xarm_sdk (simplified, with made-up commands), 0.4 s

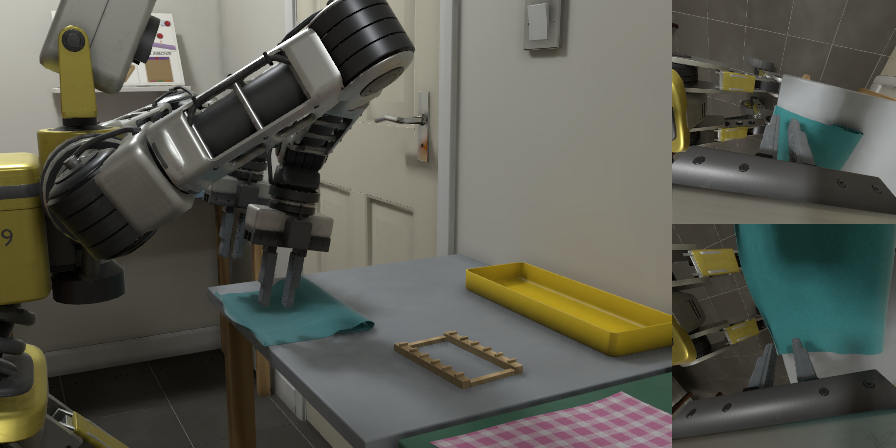R 273 -64 55, -21 -1 -98, 98 3 -21, 24. L 267 158 74, -21 -1 -98, 98 3 -21, 14. Base. Camera -8 -978 347, 37 91 -20, 93 -38 -1
right.set_servo_cartesian([273.3, -64.5, 55.0, -167.9, 0.1, 91.6])
right.set_gripper_position(185)
left.set_servo_cartesian([267.1, 158.3, 74.1, -167.9, 0.0, 91.7])
left.set_gripper_position(107)
base.move(0.0, 0.0, 0.0)

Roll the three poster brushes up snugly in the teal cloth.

right.set_servo_cartesian([320.2, 0.2, 51.9, -176.2, 0.0, 91.6])
left.set_servo_cartesian([305.7, 215.4, 125.4, -176.0, 0.1, 91.7])
base.move(-0.1, 0.0, 0.0)
